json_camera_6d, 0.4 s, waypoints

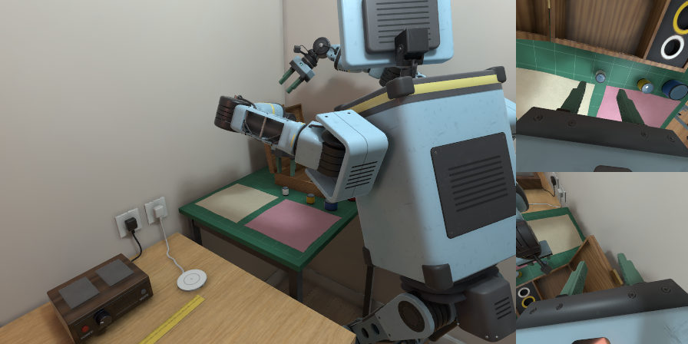R 118 -372 1258, -70 64 32, -43 -73 53, 56. L 115 -2 1204, 6 93 37, 74 21 -64, 56. Base. Camera 1411, -6 -93 -37
{"right": {"position": [0.118, -0.372, 1.258], "rotation": [-0.573, -0.230, -0.787, -0.434, -0.729, 0.529], "gripper": 0.056}, "left": {"position": [0.115, -0.002, 1.204], "rotation": [0.666, -0.317, 0.676, 0.743, 0.207, -0.636], "gripper": 0.056}, "base": [0.000, 0.000, 0.000]}

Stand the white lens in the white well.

{"right": {"position": [0.118, -0.372, 1.258], "rotation": [-0.572, -0.230, -0.787, -0.435, -0.729, 0.529], "gripper": 0.056}, "left": {"position": [0.113, 0.033, 1.221], "rotation": [0.660, -0.318, 0.681, 0.749, 0.205, -0.630], "gripper": 0.056}, "base": [0.000, 0.000, 0.000]}
